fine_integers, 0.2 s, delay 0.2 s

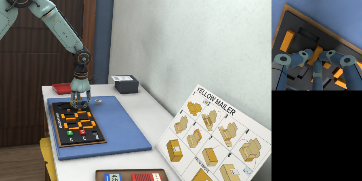R 399 144 889, -1 8 -100, 20 -98 -8, 11, tips 0 -17 147, 9 8 145, -9 7 145. Base. Camera 417 -1121 1463, 18 92 -35, 98 -15 10
39926,14439,88909,-30469,-3064,-40,1100,0,-1687,14734,934,759,14517,-896,737,14529,0,0,0

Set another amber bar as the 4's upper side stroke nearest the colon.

39927,14439,88989,-30466,-3066,-42,2652,0,-2497,14676,1748,1227,14541,-1821,1220,14558,-1,-6,0
